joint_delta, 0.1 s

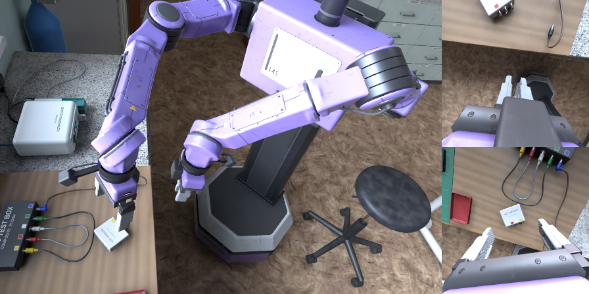R joints 97 13 71 52 73 88 27, 674 -110 913, 17 -3 -99, -24 -97 -1, 94. L joints 124 -7 37 85 -27 -46 23, 521 -38 878, 12 -12 -98, -70 -71 0, 18. Torso joints 729. Camera 853 205 1548, -59 -30 -75, -61 77 17

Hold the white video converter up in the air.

R455477502453505455421500
